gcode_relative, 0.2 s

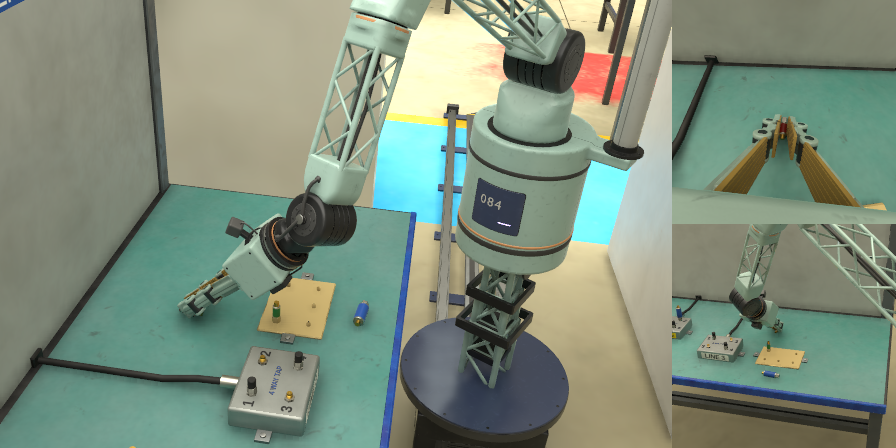R 885 -248 909, 21 -68 -71, -95 -30 0, 12. Base. Camera 1625 582 1771, -69 -49 -53, -60 80 5

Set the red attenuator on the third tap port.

G91 G1 X1.6 Y6.1 Z18.9 A-1.1 B2.0 C2.0 S0.4
